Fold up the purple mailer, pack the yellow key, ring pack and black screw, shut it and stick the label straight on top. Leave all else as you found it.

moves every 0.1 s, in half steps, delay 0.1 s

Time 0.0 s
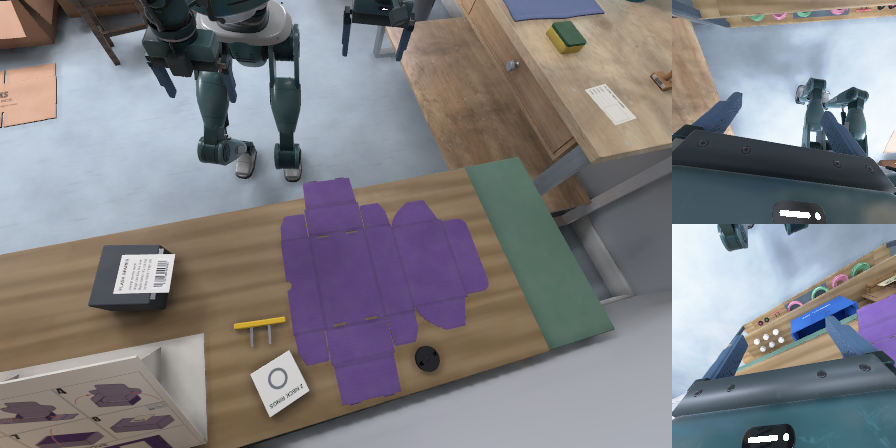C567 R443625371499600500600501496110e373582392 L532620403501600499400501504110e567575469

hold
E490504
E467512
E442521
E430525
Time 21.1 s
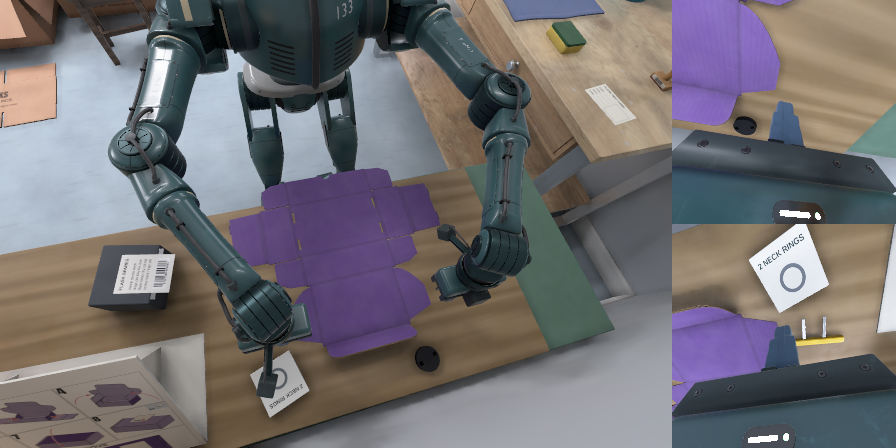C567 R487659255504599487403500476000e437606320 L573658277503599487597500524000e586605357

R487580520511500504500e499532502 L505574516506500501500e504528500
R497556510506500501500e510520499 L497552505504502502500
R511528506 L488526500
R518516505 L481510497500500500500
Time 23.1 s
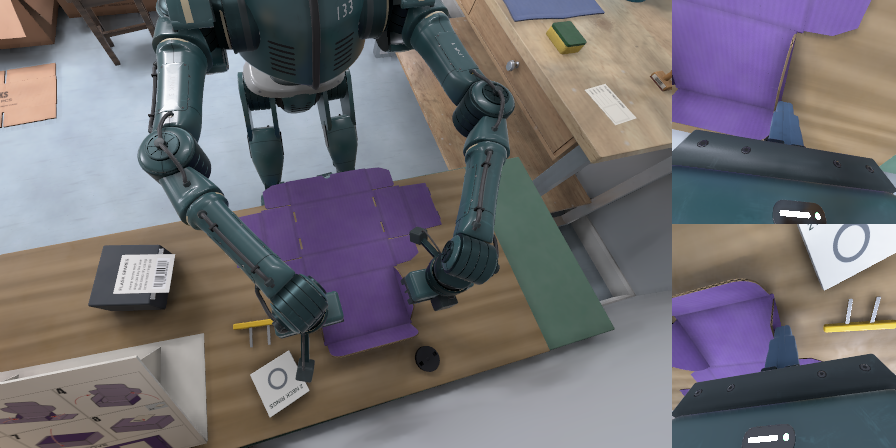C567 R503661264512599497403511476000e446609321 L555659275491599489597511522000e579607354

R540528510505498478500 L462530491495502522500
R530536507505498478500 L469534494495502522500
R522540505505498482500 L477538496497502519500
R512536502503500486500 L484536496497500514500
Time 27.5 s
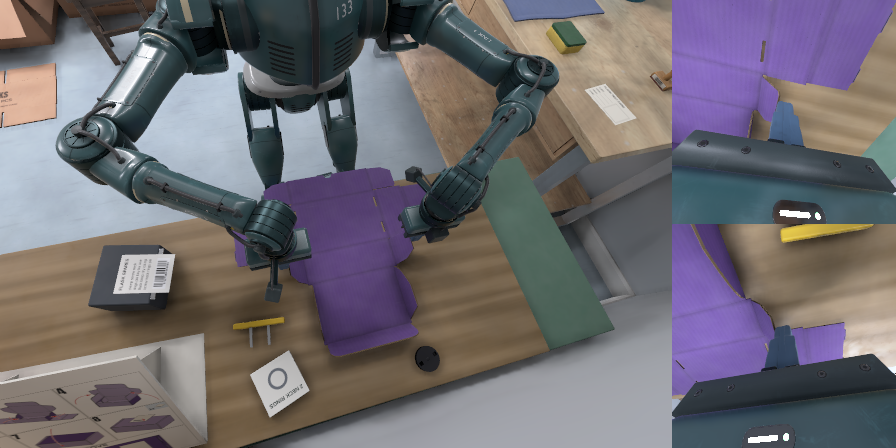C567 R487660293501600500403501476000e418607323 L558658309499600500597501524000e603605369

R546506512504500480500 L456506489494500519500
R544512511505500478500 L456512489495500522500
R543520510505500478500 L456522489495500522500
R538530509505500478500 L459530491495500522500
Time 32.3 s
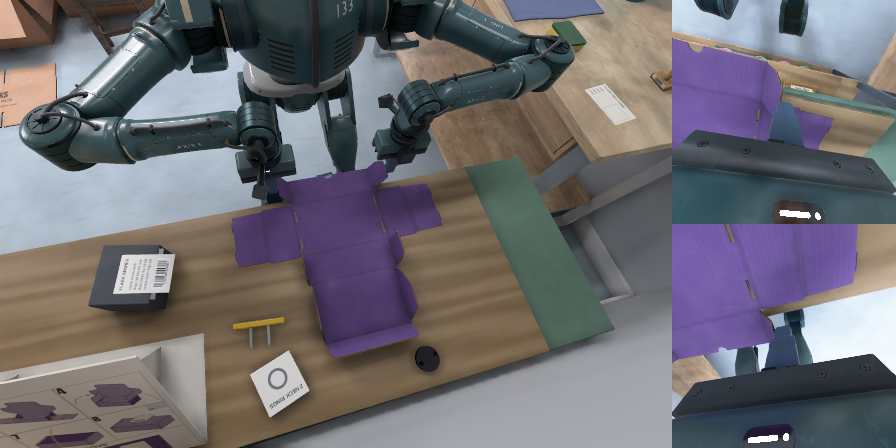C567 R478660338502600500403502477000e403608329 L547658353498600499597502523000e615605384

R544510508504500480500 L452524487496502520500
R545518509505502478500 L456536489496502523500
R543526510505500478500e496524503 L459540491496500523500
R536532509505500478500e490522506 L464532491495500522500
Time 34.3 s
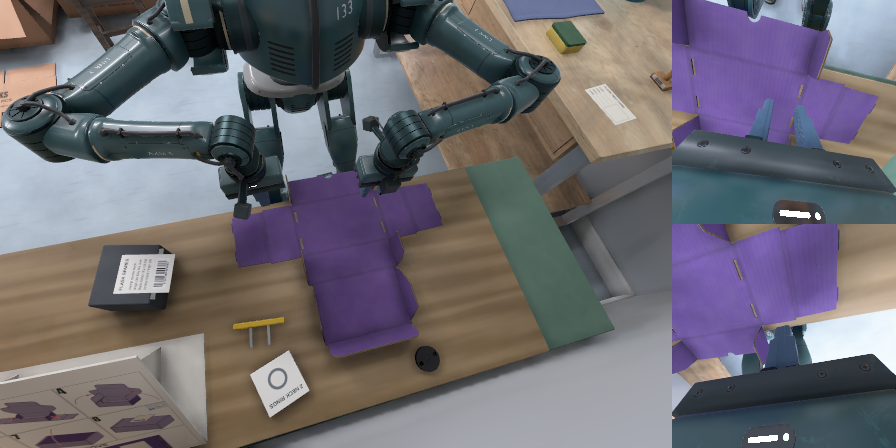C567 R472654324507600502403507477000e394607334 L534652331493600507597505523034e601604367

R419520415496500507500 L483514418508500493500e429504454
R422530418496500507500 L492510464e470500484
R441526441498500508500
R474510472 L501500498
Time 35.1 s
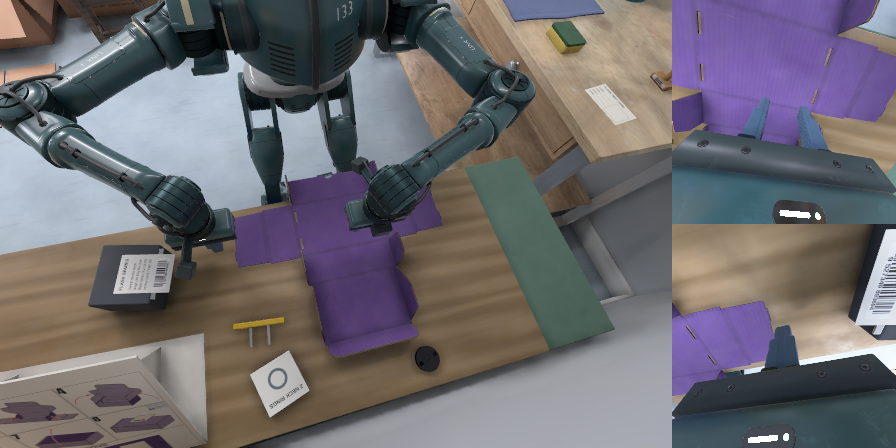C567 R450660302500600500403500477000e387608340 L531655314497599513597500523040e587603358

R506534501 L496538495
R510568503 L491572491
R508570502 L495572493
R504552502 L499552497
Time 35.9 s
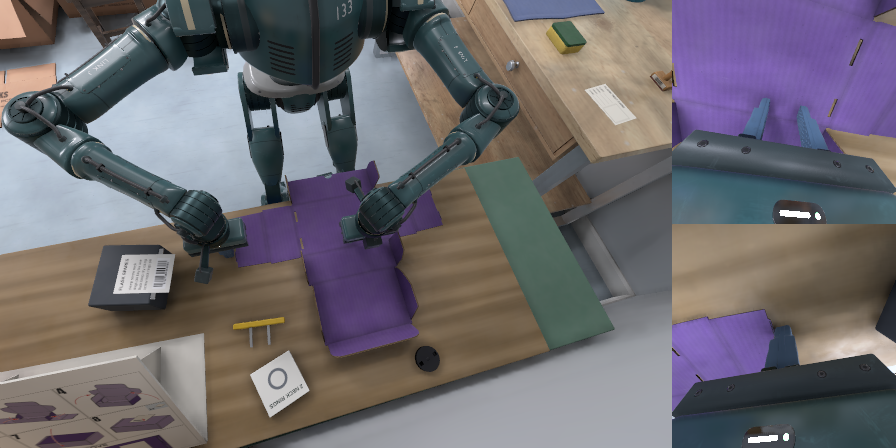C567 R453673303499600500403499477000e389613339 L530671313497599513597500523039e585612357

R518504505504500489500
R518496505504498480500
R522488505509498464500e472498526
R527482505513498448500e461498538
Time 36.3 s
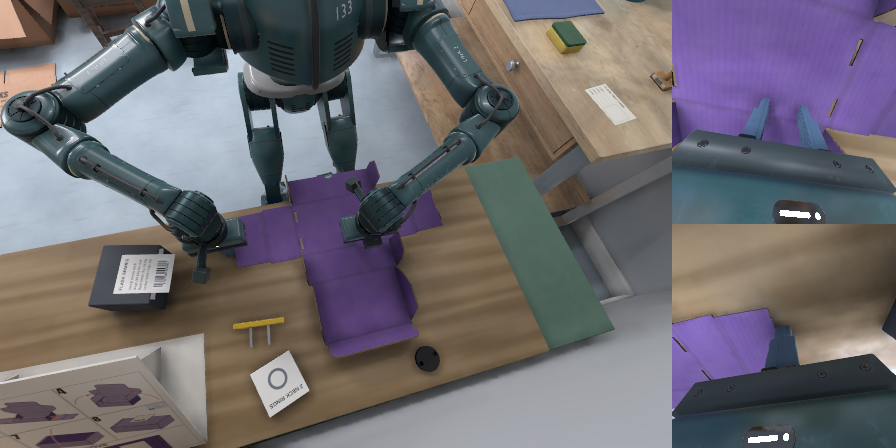C567 R454672303507600502403507478000e388613340 L530671313497599513597500523039e585612357

R531480506514498441500
R542482507513498439500
R550482509512498440500
R556482510512498445500
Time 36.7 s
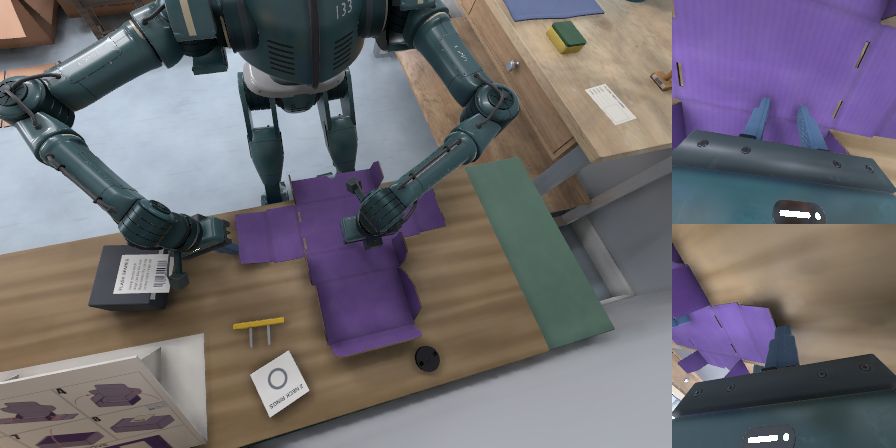C567 R458668304546588510414547480000e380614348 L530671312497599513597500523039e586612357

R552478510509498462500
R549470511505498478500
R554460514503498495500
R559452514500498504500
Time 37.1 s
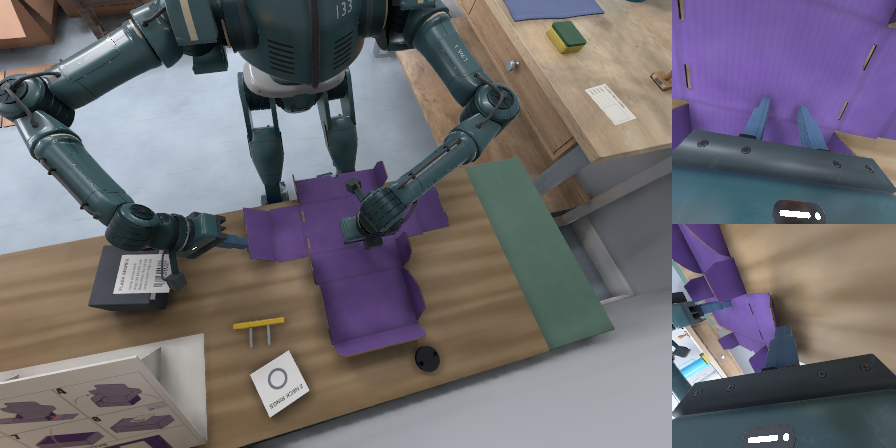C567 R464662305564576514426566483000e378616351 L530671312497599512597500523039e585612357

R567448516494498511500e525480466
R570444518490500515500
R578456520488500518500
R582470520486500522500
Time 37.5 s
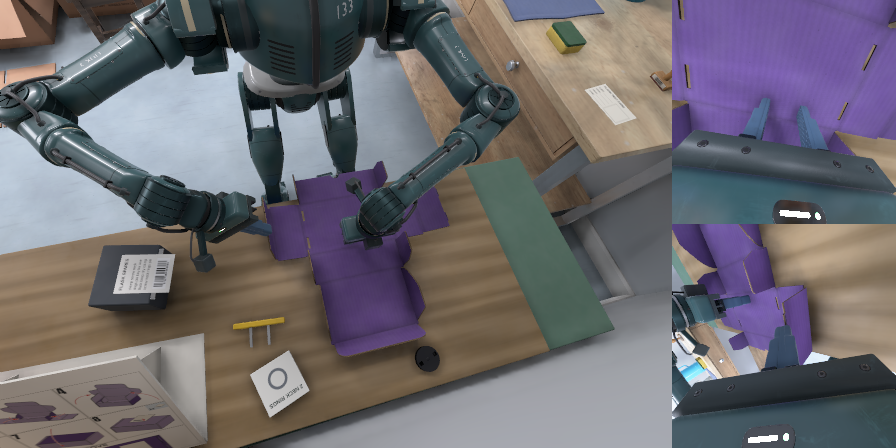C567 R480649309557582510421558479000e384612344 L530671312497599512597500523039e585612357

R581486519487500520500
R575498516489502517500
R558508511492502510500e553484465
R532506508e529490484
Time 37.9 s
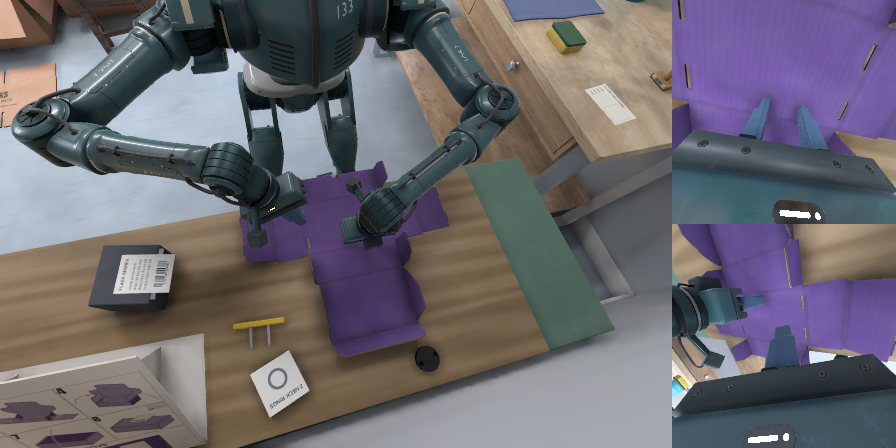C567 R495647313546589502414545475000e399608332 L530671312497599512597500523039e585612357

R482488504499500506500
R435470503499502515500
R402466512499502522500
R398470528503502524500
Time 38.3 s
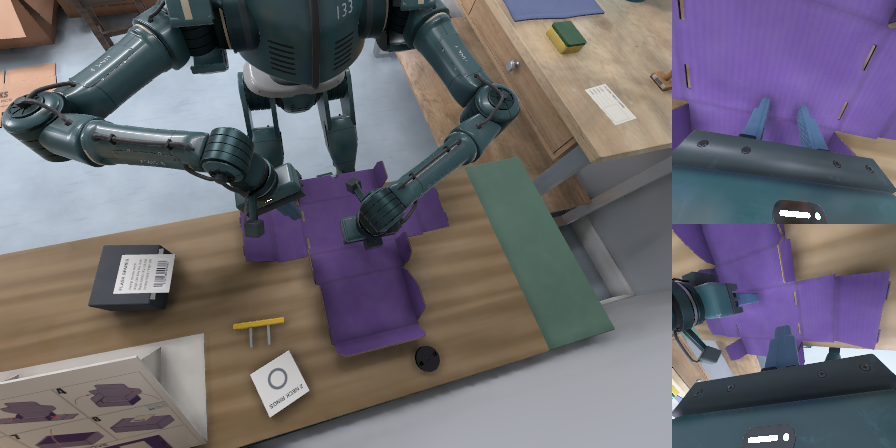C567 R489643315538593499410536475000e399605332 L530671312497599512597500523039e585612357

R443470562502508517500
R500472591502518508536e498470504
R530484592502540505500e527464485
R539500578502558505500e548462471
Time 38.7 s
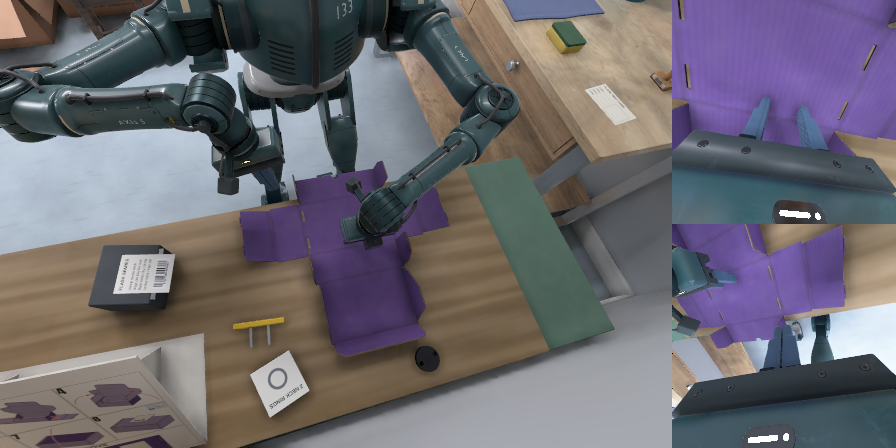C567 R480637327528596497405527482000e392599336 L530671312497599512597500523039e585612357

R547514564503566504500e567466461
R552522556502570501500e588470457
R554528552499570497500
R556530551497570496500
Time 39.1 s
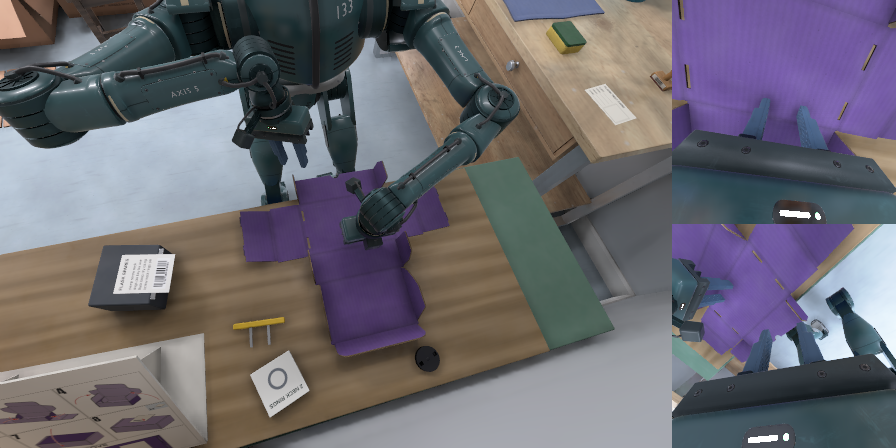C567 R492640343521596483410526534036e407592329 L530671312497599512597500523039e585612357

R558532548497570494500
R559534542494568490500
R560540533493568487500
R562546525493568485500
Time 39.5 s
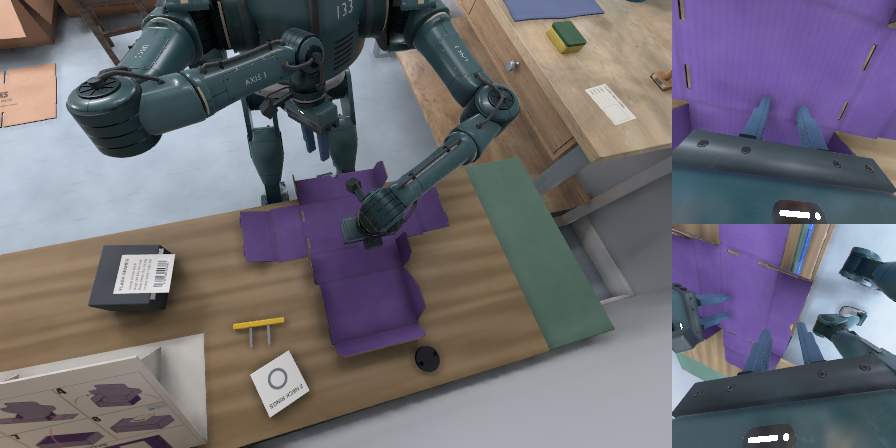C567 R505647353515594469440533572036e435587323 L530671312497599512597500523039e585612357

R566554513493560485500
R565556506494550485500
R540536502496530491500
hold
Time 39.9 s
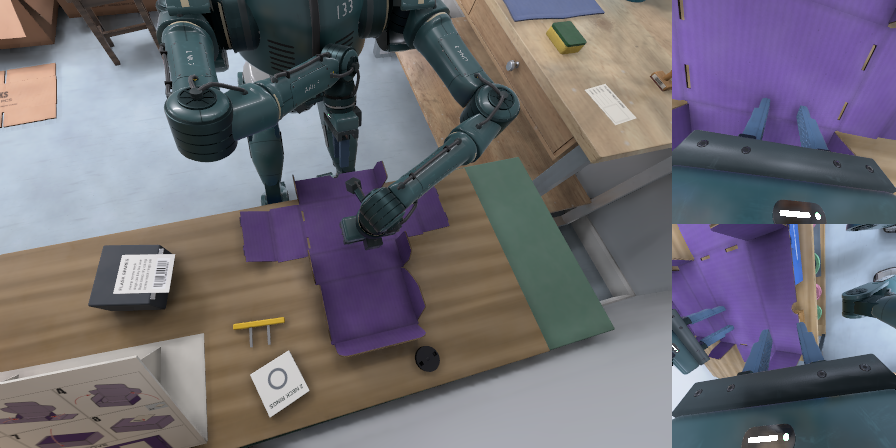C567 R518658357510591459478542588036e461591325 L530671312497599512597500523039e585612357

hold
hold
hold
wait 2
R500502496
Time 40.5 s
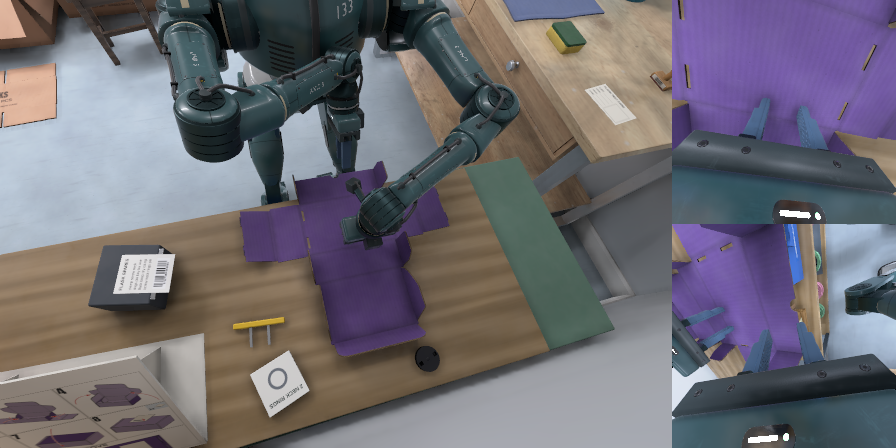C567 R519658357510590458479543588036e464592326 L530671312497599512597500523039e585612357

hold
hold
hold
R464466487505482503464
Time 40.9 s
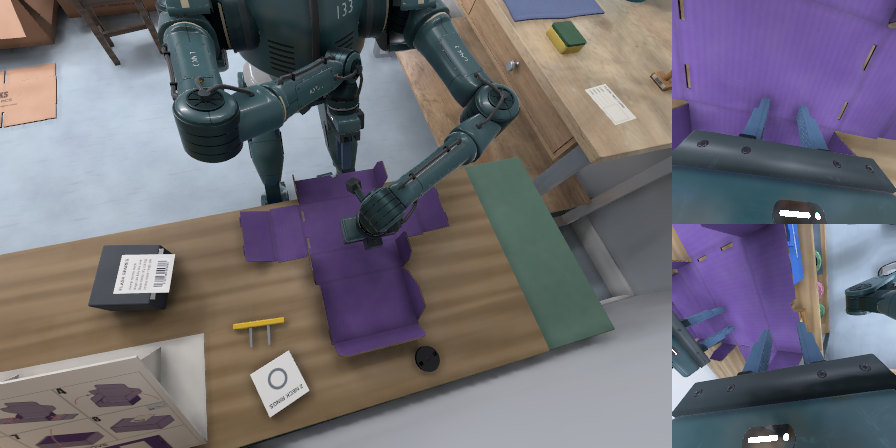C567 R519658356510590458479543588036e463592326 L530671312497599512597500523039e585612357

R428434474509464505500
R413440459512450507500
R412462447513440509500
R413480439512436507500
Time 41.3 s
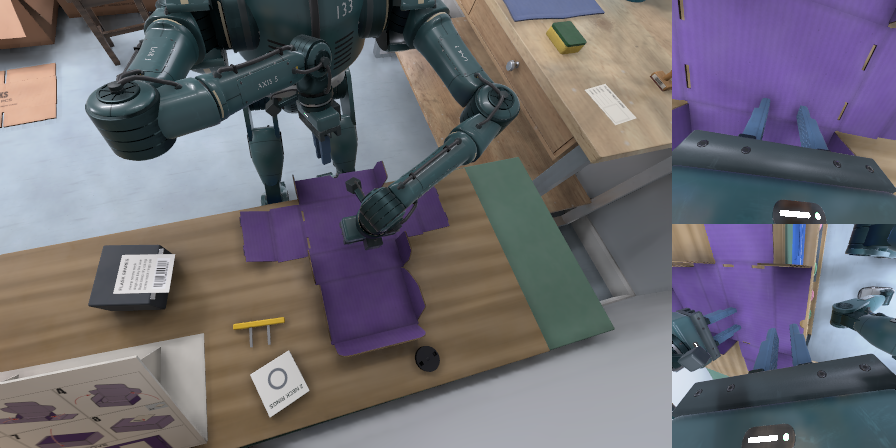C567 R504647350516594469452535581013e440588322 L530671312497599512597500523039e585612357

R415492435512436502500
R418500432506438497500
R422506430499440493500
R425512429496440491500
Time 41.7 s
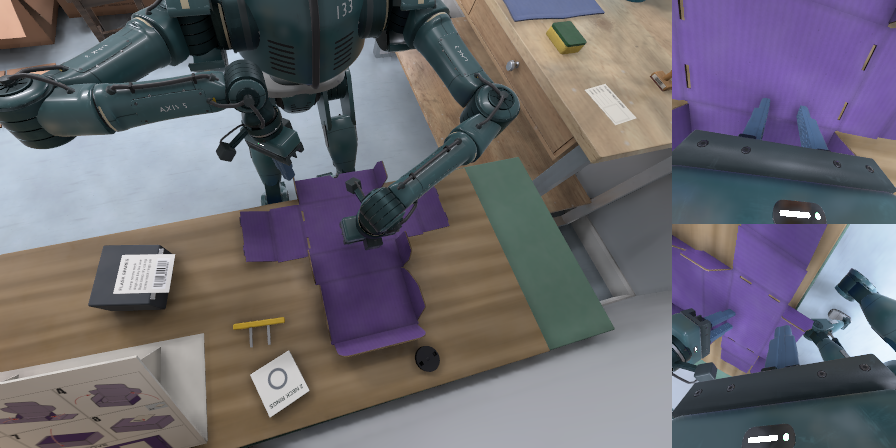C567 R485646336527595485420531552000e400596331 L530671312497599512597500523039e585612357

R425518429496440491500
R425522429497440489500e436522567
R426522427495438488500e455512553
R428532427493442487500
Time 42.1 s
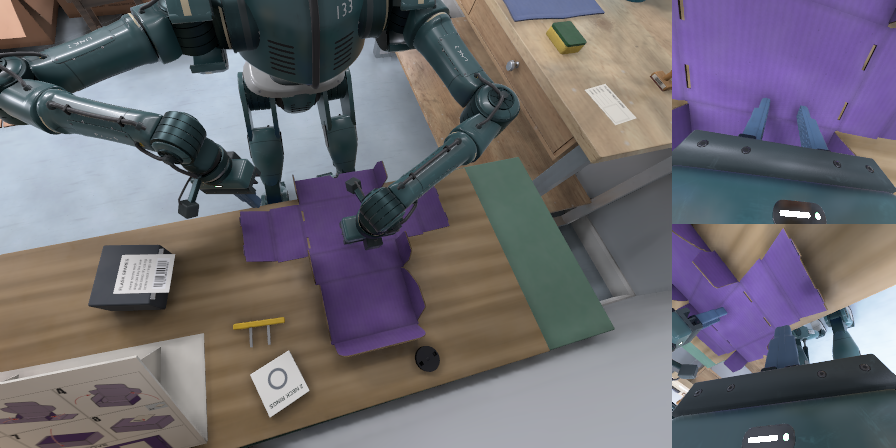C567 R468650321538592499408538512000e380603348 L530671312497599512597500523039e585612357

R436552426495450488500
R452568433496466491500
R477582451496484495500
R504574472499494493500
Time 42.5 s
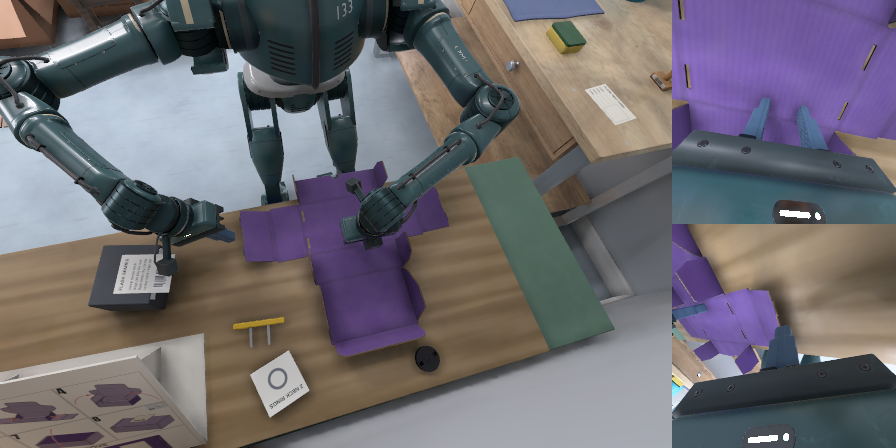C567 R456662306545589510413546482000e377608352 L530671312497599512597500523039e585612357

R525546491503498481500
R536518501505502475500
R538502505504502472500
R539492508504500477500
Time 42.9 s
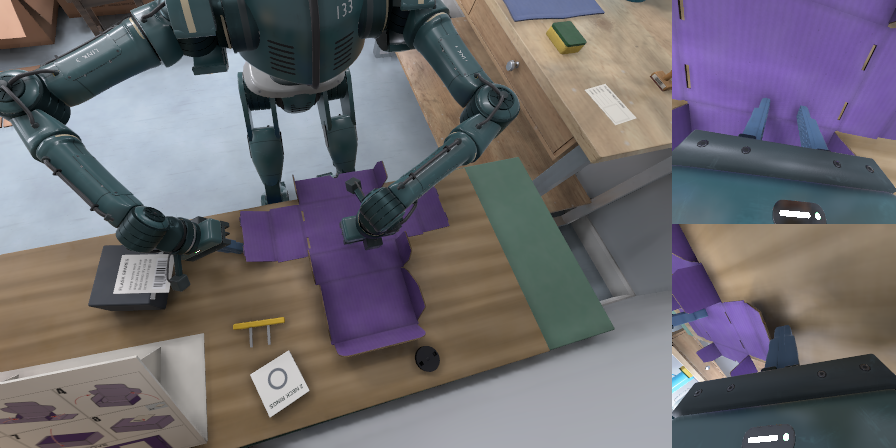C567 R462670305557582512420558483000e378612350 L530671312497599512597500523039e585612357

R536484509
R535476508502500496500
R529470505501500494500e504488493
R528462504
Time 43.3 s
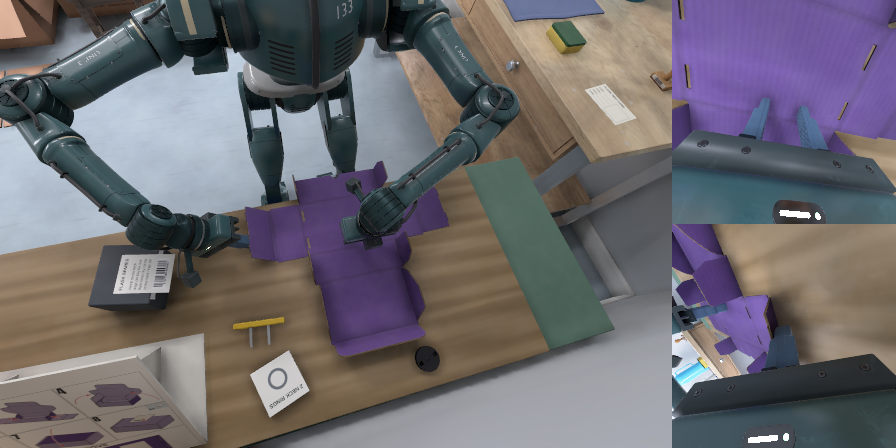C567 R469666307563576514426565484000e379614349 L530671312497599512597500523039e585612357

R536446506500500500500
R545440509498500508500
R557440513492500514500
R569448515489500517500
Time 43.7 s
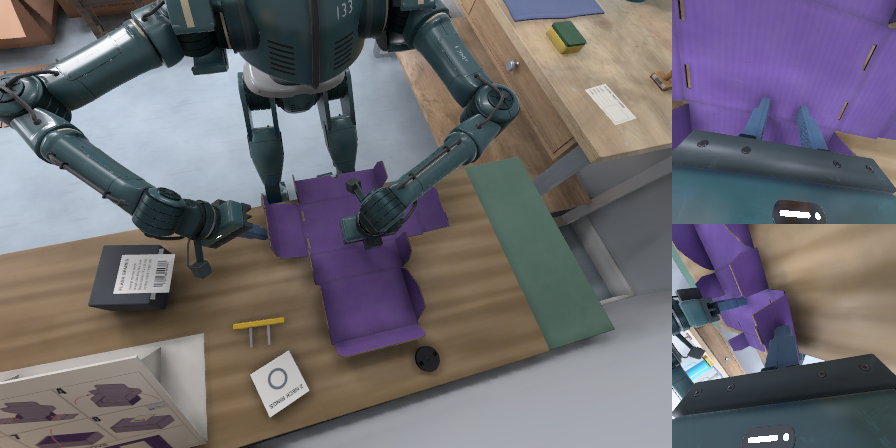C567 R476656308563577513425564483000e382610345 L530671312497599512597500523039e585612357

R578460515487500520500
R582476517488500523500e576462441
R582492517487502520500e579462447
R569504515491502513500
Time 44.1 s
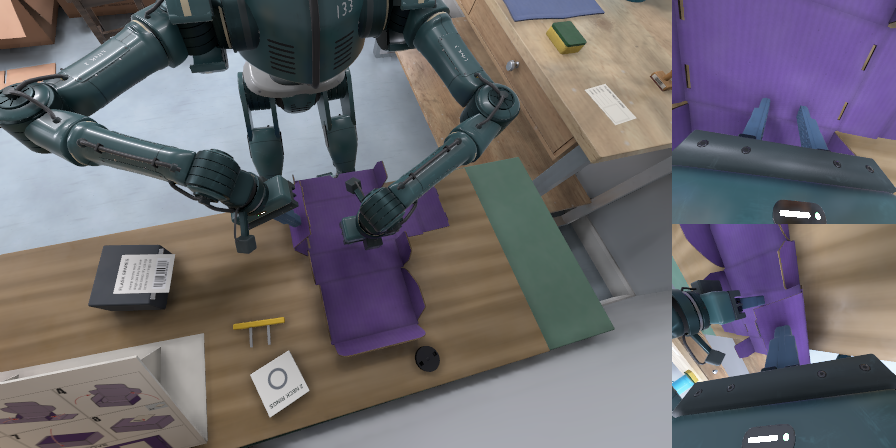C567 R494646312548587503415548477000e395603334 L530671312497599512597500523039e585611357

R550510509
R513500505500500504500
R463482505497500510500
R422468510498502517500
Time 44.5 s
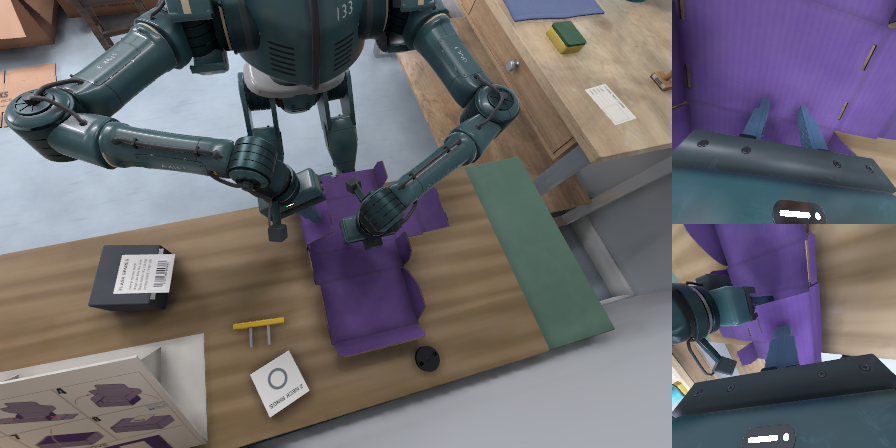C567 R501646314543590500412541476000e405599328 L530671312497599512597500523039e585612357

R395468518501502523500
R412470543504504523500e454472534
R468470578504512514500e483462518
R517476594502526508536e519464494
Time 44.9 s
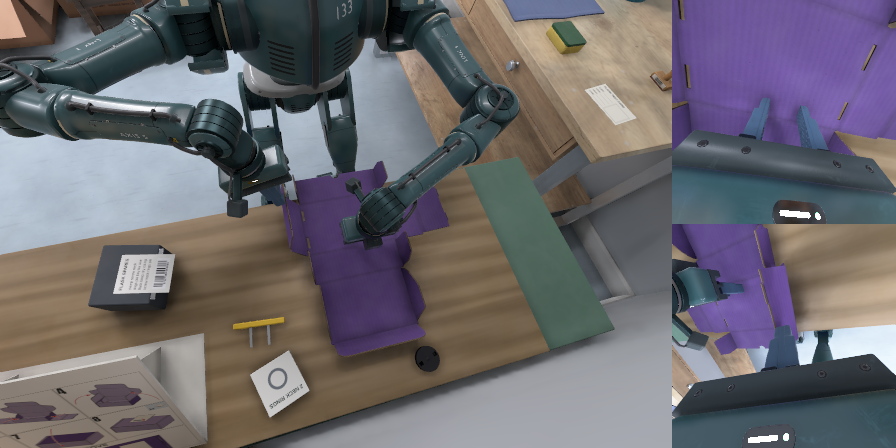C567 R483638322529596498406528480000e394594335 L530671312497599512597500523039e585612357

R536492584502548505500e545462481
R544506570503564504500
R550518559502568501500
R554526552500568500500
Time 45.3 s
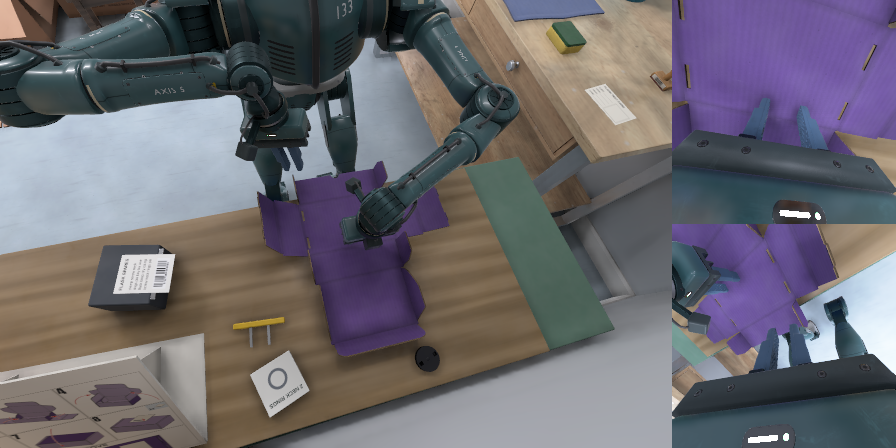C567 R491637340524596488405526516022e403586332 L530671312497599512597500523039e585612357

R556528551499570497500
R556530547497570494500
R558534543495570493500e636468493
R559538537494568490500e639478505
